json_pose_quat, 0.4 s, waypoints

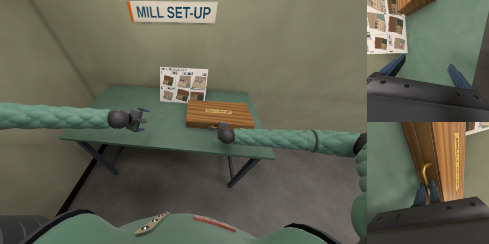R 713 -222 916, 79 -5 -62, 61 -4 79, 10. L 646 270 1038, 66 -25 -71, -66 25 -71, 108. Base. Head 3 47. Camera 141 5 1587, 67 4 -74, 5 -100 0
{"right": {"position": [0.713, -0.222, 0.916], "rotation": [0.319, 0.654, 0.617, 0.301], "gripper": 0.010}, "left": {"position": [0.646, 0.270, 1.038], "rotation": [0.217, -0.526, 0.760, -0.314], "gripper": 0.108}, "base": [0.000, 0.000, 0.000], "head": [0.054, 0.821]}

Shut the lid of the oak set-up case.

{"right": {"position": [0.714, -0.221, 0.915], "rotation": [0.313, 0.658, 0.616, 0.299], "gripper": 0.025}, "left": {"position": [0.646, 0.270, 1.039], "rotation": [0.215, -0.526, 0.760, -0.315]}, "base": [0.000, 0.000, -0.001], "head": [0.057, 0.818]}
